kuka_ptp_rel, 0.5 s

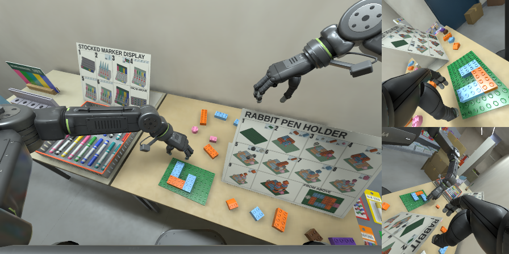R joints 112 66 -99 105 129 -73 -49, 450 -220 331, 0 1 -100, 7 100 1, 51, tips 13 7 105, 20 71 105, 6 71 105, -8 34 56, -18 33 50. L joints 79 39 -103 108 95 -46 -38, 411 47 81, 1 8 -100, 16 98 8, 52, tips 12 -7 104, 20 -71 105, 5 -72 105, -8 -34 56, -18 -32 50. Torso joints 728. Base. Head 0 52. Camera 129 0 612, 62 0 -79, 0 -100 0

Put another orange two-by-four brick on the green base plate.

R: PTP_REL {A1 0.04, A2 0.03, A3 0.01, A4 0.10, A5 -0.02, A6 0.02, A7 0.07}
R: GRIP(51.1)
L: PTP_REL {A1 -5.18, A2 -14.56, A3 3.47, A4 -7.95, A5 -35.27, A6 -0.88, A7 56.27}
L: GRIP(51.3)
